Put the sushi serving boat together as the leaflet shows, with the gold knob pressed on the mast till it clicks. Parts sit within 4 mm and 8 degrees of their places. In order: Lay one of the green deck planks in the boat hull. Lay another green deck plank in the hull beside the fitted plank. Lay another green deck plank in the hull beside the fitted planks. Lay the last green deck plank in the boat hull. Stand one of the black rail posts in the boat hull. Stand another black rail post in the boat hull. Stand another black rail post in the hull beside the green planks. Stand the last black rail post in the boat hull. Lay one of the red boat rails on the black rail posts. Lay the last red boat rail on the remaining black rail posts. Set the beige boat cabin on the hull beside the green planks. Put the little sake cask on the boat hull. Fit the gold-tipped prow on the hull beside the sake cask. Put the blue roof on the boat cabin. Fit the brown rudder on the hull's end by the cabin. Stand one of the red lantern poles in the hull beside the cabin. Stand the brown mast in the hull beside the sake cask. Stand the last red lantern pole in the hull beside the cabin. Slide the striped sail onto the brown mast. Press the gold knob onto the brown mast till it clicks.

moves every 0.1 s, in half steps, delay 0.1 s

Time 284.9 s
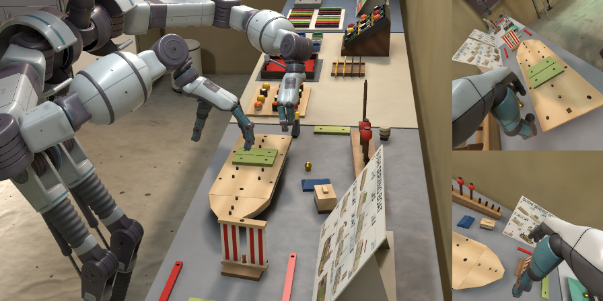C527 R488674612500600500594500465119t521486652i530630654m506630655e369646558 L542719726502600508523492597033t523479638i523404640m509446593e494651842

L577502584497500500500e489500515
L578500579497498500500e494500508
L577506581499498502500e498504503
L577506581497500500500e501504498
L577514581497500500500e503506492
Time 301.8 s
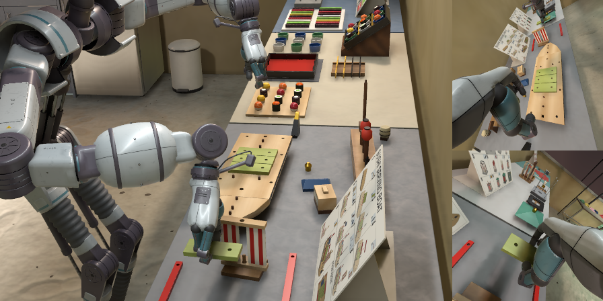C527 R479715552501600504473504404027t524526633i525590635m508556579e371658560 L515687740501600508470493595034t524479638i524404640m509445593e472636868

R523458601504500501500e544470500
R523474608504500501500e552458501
R523486611504500501500e553454502
R523496611504498501500e558454505
R525496612504498501500e567448510
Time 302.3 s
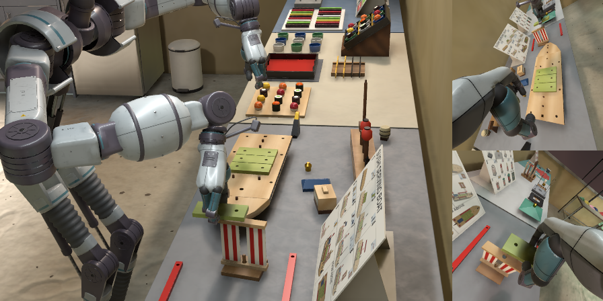C527 R484707579502600506473507404027t524526633i525590635m508556579e382651560 L515687740501600508470492595034t524479638i524404640m509445593e472636868

R523498611506500499500e571444515
R523500611507500500500e575440520
R523500611e578436525
R525500612504500501500e585432533
R525498612504500501500e588426539
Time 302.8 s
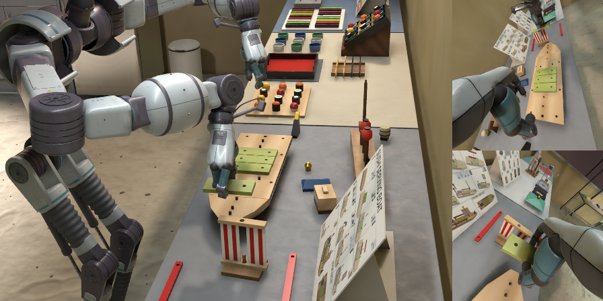C527 R490707607502600509474510404027t524526633i525590635m508556579e401637564 L514687740501600508470492595034t524479638i524404640m509445593e472636868

R523498611504500501500e589422548
R522500613506500499500e587420554
R523500611e587432561
R521506610504498501500e582466560
R523510608504498501500
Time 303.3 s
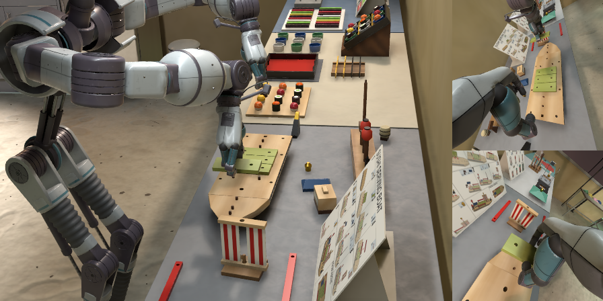C527 R496707636503599512474512404027t524526633i525590635m508556579e423618577 L515687740501600508470492595034t524479638i524404640m509445593e472636868

R519526606504500501500 L500502500
R520534601506500499500
R520552591
R515566578504500498500
R508574553e540542537
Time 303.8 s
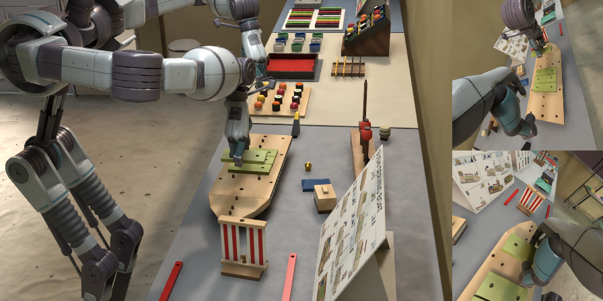C527 R501716662503599515474515405027t524526633i525590635m508556579e443622592 L515687740501600508470492595034t524479638i524404640m509445593e472636868

R506570529504500498500e523536522
R502552511
R500534503
R498518499
R498512499
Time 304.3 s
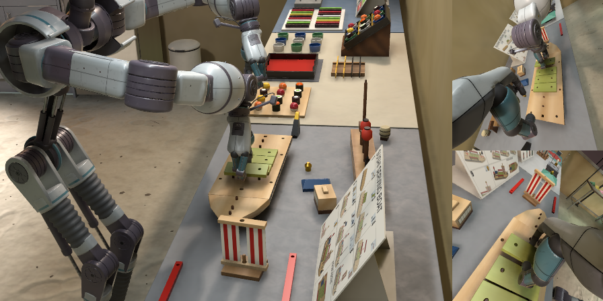C527 R502730668504599517474517405027t524526633i525590635m508556579e449631598 L515687740501600508470493595034t524479638i524404640m509445593e472636868

hold
R500502500
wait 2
R499502502
R499506502
R498510503
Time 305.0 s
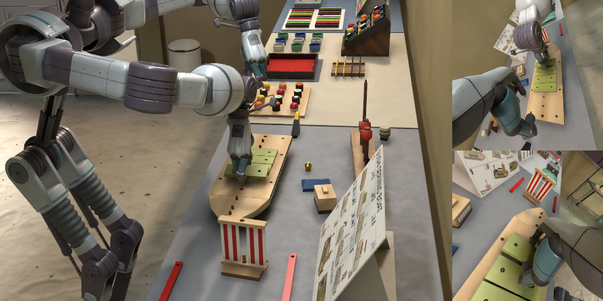C527 R502731668504598517474517405027t524526633i525590635m508556579e449632598 L515687740501600508470493595034t524479638i524404640m509445593e472636868

R499512502497500500500
R499512502
R500512500
R500512500
R500510500
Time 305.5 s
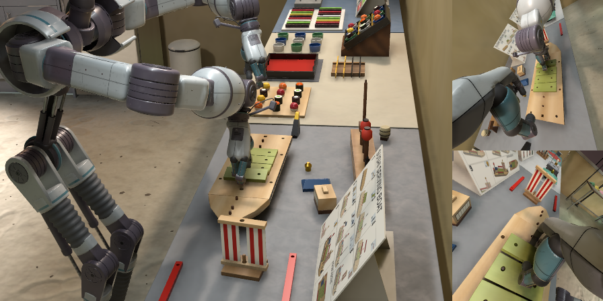C527 R501734668504599516474516405027t524526633i525590635m508556579e450634599 L515687740501600508470493595034t524479638i524404640m509445593e472636868

R500500500
hold
R500500500
hold
hold
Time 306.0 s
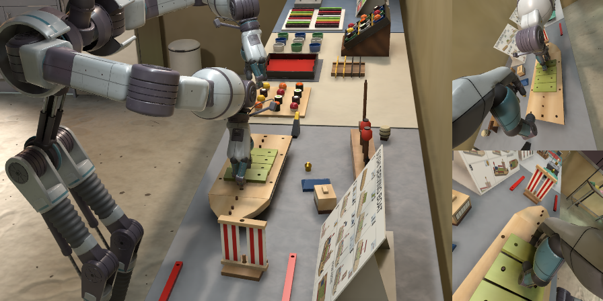C527 R501734668504599516474516405027t524526633i525591635m508556579e450634599 L515687740501600508470493595034t524479638i524404640m509445593e472636868

hold
Li500500501
Lt500504505i500494507m499500508
Lt503515512i503483513m498492531
Lt501525513i507473512m499462553
Lt497526508i508477506m499433549
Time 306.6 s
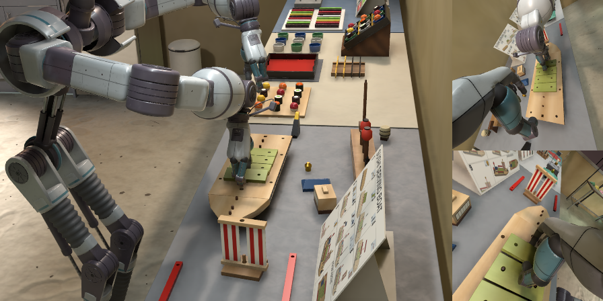C527 R501734668504599516474516405027t524526633i525591635m508556579e450634599 L515687740501600508470493595053t525490648i525390651m508442617e472636868

Lt499518502i507490501m500443527
Lt498507499i504495499m503462505
Lt498503499
hold
hold
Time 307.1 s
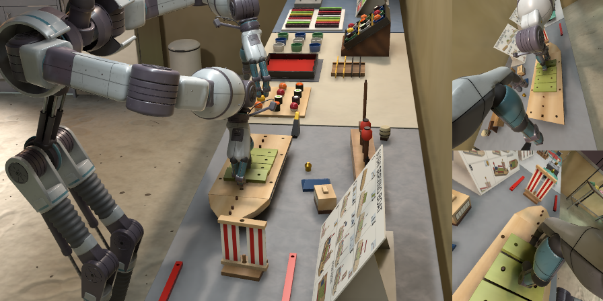C527 R501734668504599516474516405027t524526633i525591635m508556579e450634599 L515687740501600508470493595119t522513652i534370654m508371655e472636868

R500498500t501507498i501492498 L510500490500498500500t500494501i500504501m501502500
Rt500503499i500497499 L521500481500496500500t500490501i500508501m500505500
R500496500t500499500i500501500 L538500468500496500500t500488501i500510501m500509500
R500494500 L551502458498494499500t500489500i500510500m500510500
R501492498t500499500 L563502444498490499500t500490500i500509500m500510500
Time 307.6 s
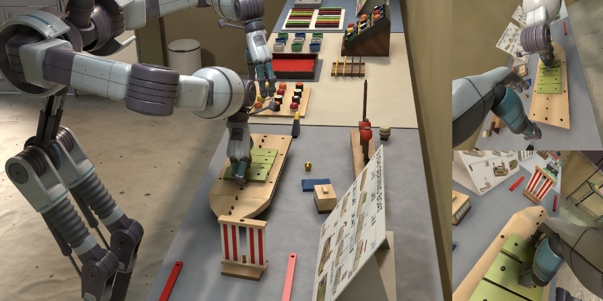C527 R501734668504599516474516405028t524525633i524592635m508556579e450634599 L520687736500600508467493594102t522502653i534380655m509378654e476637865

R501492498t500499500i500500501 L572500436498488499500t500490500i500510500m500510500e559504439
R500490500t499497503i499502504 L578500431497488498500t500490500i500510500m500511500e561502430
R500486500t497496505i499503506 L581500430497488498500t500489500i500510500m500511500e558502428
R500468500500498500500t498497504i499502504m500499503 L581500430497488498500t500489500i500510500m500511500e555504429
R500446500500496500500t499499502i500500501m500499507 L582498429497488498500t500490500i500511500m500510500e553504425
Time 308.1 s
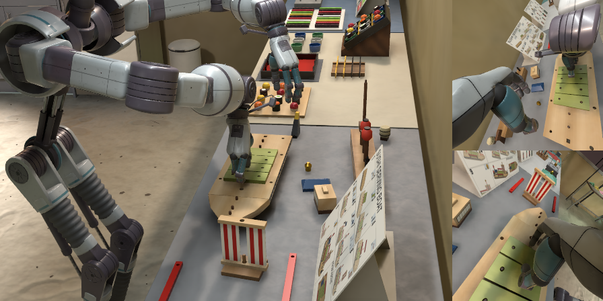C527 R501731668504599516474516405034t522521637i523596640m508556579e450632599 L539688719499600506458494590069t522485653i534397655m509395654e491638848

R500426497500490500500m500500507 L582500429497488498500t500491500i500511500m500510500e548504424
R501412496500484497500t501500500i500500499m500500508 L582498429497488498500t500492500i500511500m500511500e545502421
R497406490498480499500t501500500m500500507 L579500429497488498500t500493500i500506500m500506500e542502419
R496404485498478499500 L579500429498488496500t500498500i500504500m500505500e539504420
R496406475498480499500m500500503 L581500430498488496500t500498500m500504500e536504417
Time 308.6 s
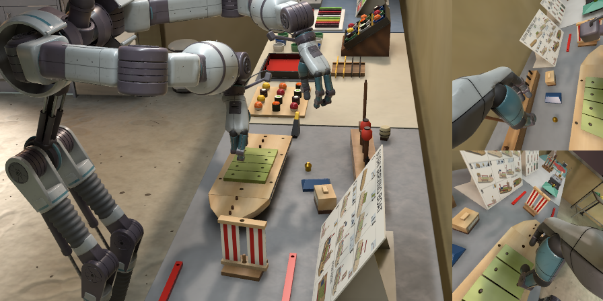C527 R501710667503599515487515402034t523521638i523595640m508554591e446620596 L560688701498600504448496586041t522472653i534412655m509410654e504639827

R492418467498480499500 L581508430497488498500t500498499i500503499m500502499e533506415
R491434459498484499500 L581512430497488498500t499500500i500501500m500501500e528506414
R490456456498486499500 L580520432497488498500t500499500i500501500m500501500e525508412
R490480463500490500500 L576536434498488496500t500494499i500503499m500503499e520516411
R494490474500494500500 L573548437498488496500t500499500i500500499m501500500e515522415
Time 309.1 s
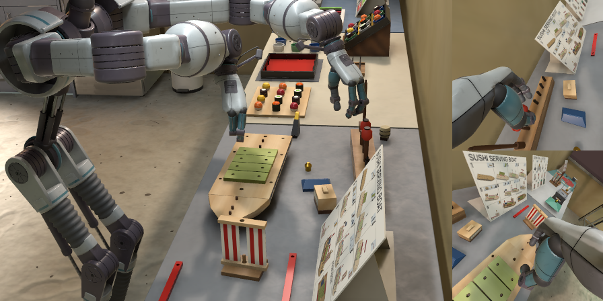C527 R499693657502599514502514401034t523521638i523595640m508554593e435609587 L581691683498600502440497580036t521471653i534414655m509413654e512640804

R496498485 L562564449497488498500i500498500e510530425
R499500492497498500500 L549576459497488498500t500503501m500499501e506534438
R500498497 L533578475498488496500e501534461
R498500499500500500500 L517570487498492496500e500534480
L507552498498494496500e498526496
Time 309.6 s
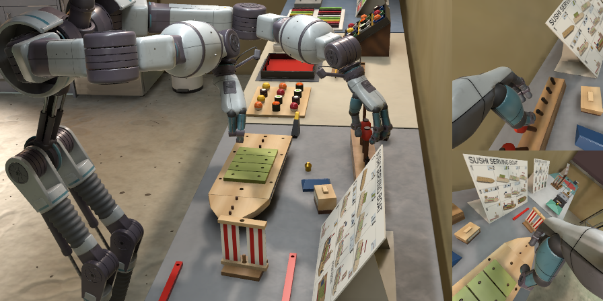C527 R498692654502599514505513401034t523521638i523595640m508554593e431608585 L594708671498600501432498573037t521471653i534413654m509413654e515647786

L503532500
L500516500
L499514502500500500500
hold
hold
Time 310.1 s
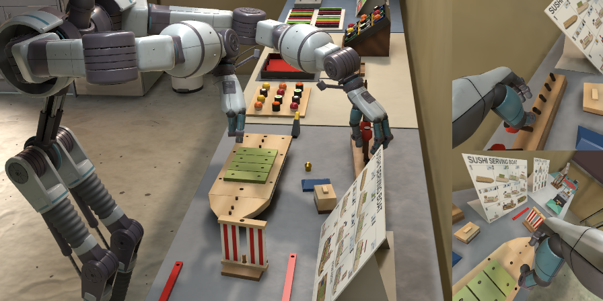C527 R498692654502599514504514401034t523521638i523595640m508554593e431608584 L594715671499600500431500572037t521471653i534413654m509413654e514652785

hold
hold
L498508499t500495500i500502500m500503500
L498518499t500494500i500504500m500505500
L498530499t500494500m500505500
L500534500t500495500i500504500m500505500
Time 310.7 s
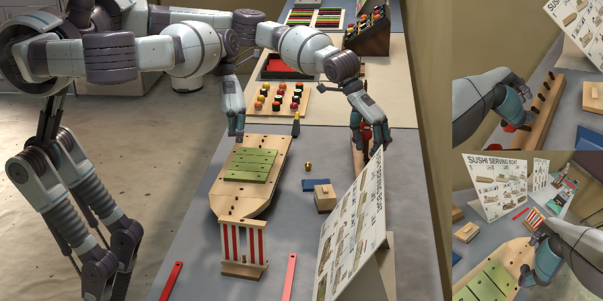C527 R498692654502599514504514401034t523521638i523595640m508554593e431608584 L594718671499600500431499572029t521466653i534416654m509417654e514653785

L500538500t500496500i500504500m500505500
L500538500t500496500i500504500m500505500
L500532500t500495500i500504500m500505500
L500522500t500495500i500504500m500505500
L500512500t500495500i500504500m500505500e498500499
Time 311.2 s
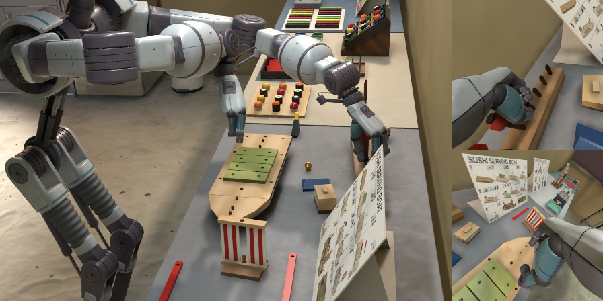C527 R498692654502599514504514401034t523521638i523595640m508554593e431608584 L594726671499600500431499572015t522459653i534422654m509425655e513658783

Lt500495500i500504500m500505500e500496500
Lt500495500i500504500m500505500
Lt500495500i500505500m500505500
Lt500497499i500501500m500501499
Lt500492497i499502499m500503498
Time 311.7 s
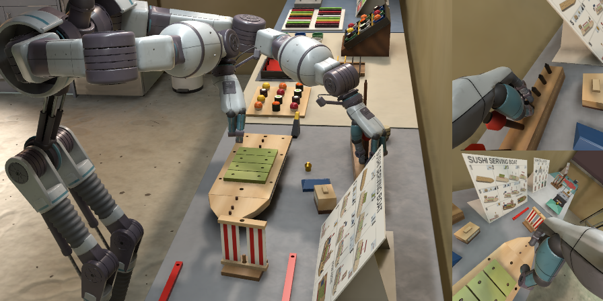C527 R498692654502599514504514401034t523521638i523595640m508554593e431608584 L594727671499600500431500572005t522455654i534427655m509431655e513658783

Lt501486495i499505498m499505497
Lt501486495i499506497m499506497
L500500500i499508497m499506497
Li498509497m500504499
Lm500502499
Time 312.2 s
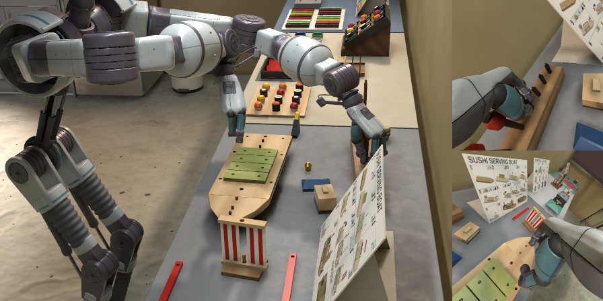C527 R498692654502599514504514401034t523521638i523595640m508554593e431608584 L594728671499600500431500572000t521451652i534426654m508434653e513658783

Lt502491497m500501500
hold
hold
L500486500t501493498i498508498m501499500
L499468502
L488450506500506500500
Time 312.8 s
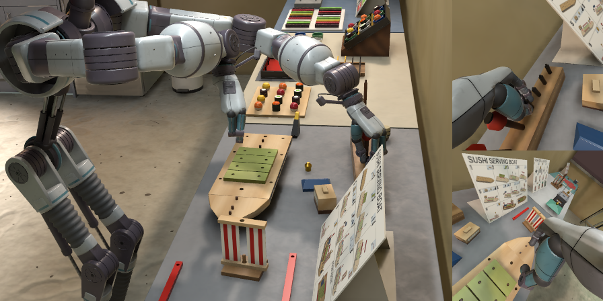C527 R498692654502599514504514401034t523521638i523595640m508554593e431608584 L594726671499600500431500572001t521451653i534426655m509434653e513657783

L471442516500512500500
L445450531500518500500e496476566
L421464547499524502500t502491497e490482589
L404478554499526502500t502489497i498510497m500501500e484490597
L400486556500528503500t502488496i498510496e479496593
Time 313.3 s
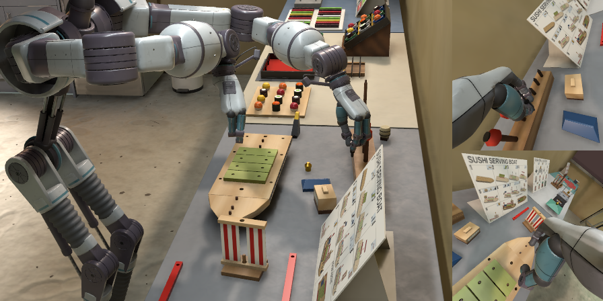C527 R498692654502599514504514401034t523521638i523595640m508554593e431608584 L581714678500600499442500581001t521451653i534426655m509434653e512652797

L398494554500528503500e475498588
L399498553500528503500e472498586
L398502554500526503500e470498582
L398506554500526503500e468500578
L398510554499528504500
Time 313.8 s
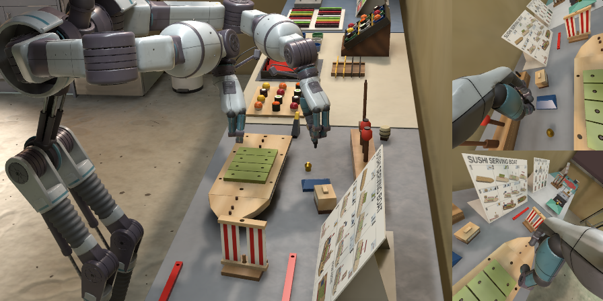C527 R498692654502599514504514401034t523521638i523595640m508554593e431608584 L555712692501600500462501593000t522451653i534426655m509434653e506651820

L402514552499528504500
L417524546502524504500
L435532534502520504500
L461534519500512503500e486504522
L482532507500506503500e494506508
